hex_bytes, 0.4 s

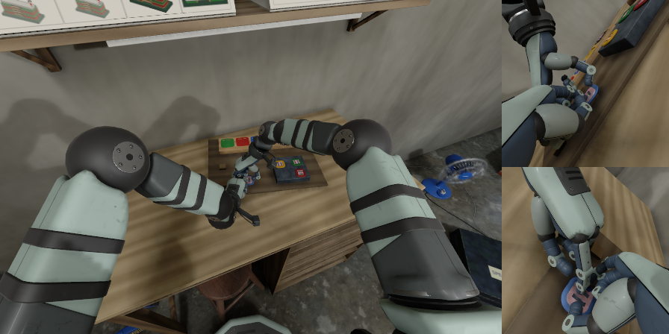R -11 570 450, 15 98 -12, -99 16 4, 17, tips 14 19 91, 14 60 91, 5 36 62, -9 34 55. L -34 582 404, 5 93 37, -15 37 -92, 0, tips 27 -65 79, 24 -88 103, 5 -34 54, -8 -32 49. Base. Head -8 48. Camera 590, 0 74 67, 100 0 0

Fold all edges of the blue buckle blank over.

7F87FD803800800800C708008008008008008008008008008008008007FE8007FD800800800FFF8008008008097E1804800800800800800800800800800800800
